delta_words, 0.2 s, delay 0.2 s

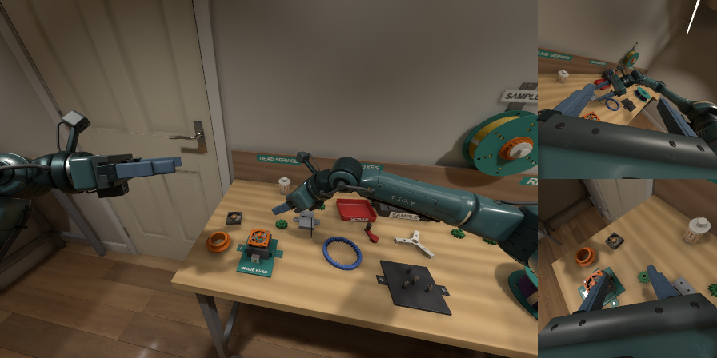R 45 364 442, -57 71 41, 59 0 81, 67. L -179 169 317, 94 7 33, 33 -37 -87, 110. Base. Camera 1320, 0 54 84, 100 0 0

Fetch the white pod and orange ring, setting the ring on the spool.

R right 0 L right 1 B514522502
